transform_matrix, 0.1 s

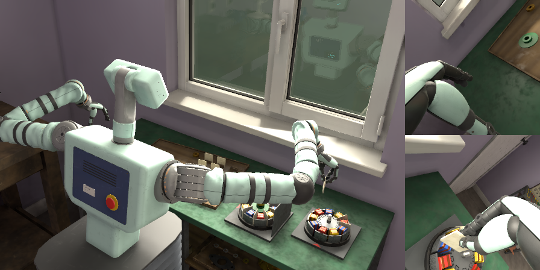R 580 -462 937, 0 0 -100, 18 -98 0, 0, tips 12 32 105, 19 41 105, 5 44 104. L 357 458 970, 0 0 -100, -100 0 0, 81, tips 13 10 103, 18 -89 104, 3 -90 105. Base. Camera -662 -787 1782, 72 50 -49, 58 -82 1
right matrix: 0.984 0.179 0.001 0.580 0.179 -0.984 0.002 -0.462 0.001 -0.002 -1.000 0.937; gripper: 0.000; thumb: 0.012 0.032 0.105; index: 0.019 0.041 0.105; middle: 0.005 0.044 0.104
left matrix: 0.000 -1.000 -0.003 0.357 -1.000 0.000 0.001 0.458 -0.001 0.003 -1.000 0.970; gripper: 0.081; thumb: 0.013 0.010 0.103; index: 0.018 -0.089 0.104; middle: 0.003 -0.090 0.105
base: 0.000 0.000 0.000

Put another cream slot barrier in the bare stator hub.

right matrix: 0.998 0.059 -0.001 0.574 0.059 -0.998 0.002 -0.497 -0.001 -0.002 -1.000 0.921; thumb: 0.016 0.049 0.098; index: 0.018 0.037 0.103; middle: 0.004 0.037 0.101
